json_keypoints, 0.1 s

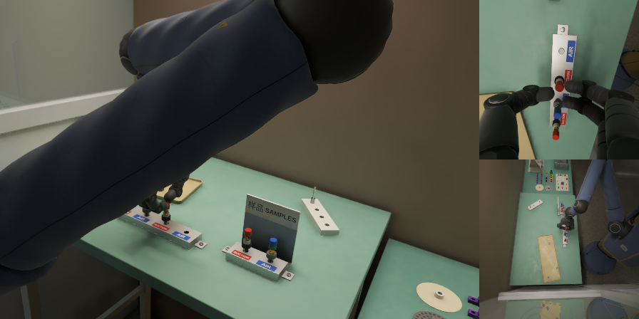R 380 -567 66, 0 0 -100, -69 72 0, 14, tips 0 -19 158, 15 18 160, -15 17 160. Base. Camera -394 -479 501, 88 -30 -37, -28 -95 9
{"arm": {"points": [379.7, -567.0, 186.2, 392.2, -579.5, 66.3, 368.3, -554.7, 66.2], "thumb": [0.0, -19.3, 158.3], "index": [15.2, 17.9, 159.6], "middle": [-15.2, 17.5, 160.2]}, "base": [0.0, 0.0, 0.000]}

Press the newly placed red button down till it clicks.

{"arm": {"points": [379.5, -567.5, 184.7, 392.0, -580.1, 64.8, 368.2, -555.4, 64.7], "thumb": [0.0, -20.0, 158.6], "index": [15.2, 18.6, 160.0], "middle": [-15.2, 18.0, 160.2]}}
